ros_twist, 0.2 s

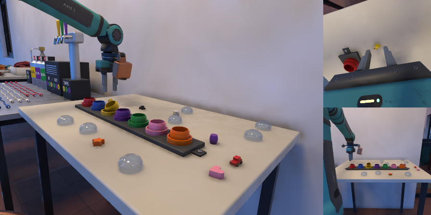R 622 -44 62, 1 5 -100, 97 -25 0, 37. Camera 0 -680 191, 84 50 -23, 52 -86 4

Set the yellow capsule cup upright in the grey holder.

twist: {linear: {x: -0.005, y: -0.002, z: -0.010}, angular: {x: 0.62, y: -0.14, z: 0.03}}
gripper: {position: 0.037}
